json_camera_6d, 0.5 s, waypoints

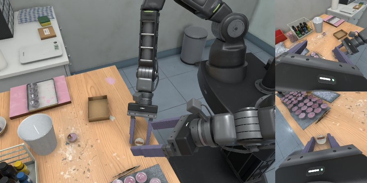R 7 191 811, -11 99 1, -99 -11 12, 50. L 26 126 582, -78 20 59, 48 -41 77, 110. Camera 721, 0 -72 -69
{"right": {"position": [0.007, 0.191, 0.811], "rotation": [-0.121, -0.006, -0.993, -0.987, -0.107, 0.121], "gripper": 0.050}, "left": {"position": [0.026, 0.126, 0.582], "rotation": [-0.401, -0.888, -0.226, 0.480, -0.414, 0.773], "gripper": 0.110}}

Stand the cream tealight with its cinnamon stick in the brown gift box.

{"right": {"position": [0.007, 0.191, 0.811], "rotation": [-0.120, -0.006, -0.993, -0.987, -0.107, 0.120], "gripper": 0.044}, "left": {"position": [0.026, 0.126, 0.583], "rotation": [-0.400, -0.888, -0.226, 0.480, -0.413, 0.774], "gripper": 0.110}}
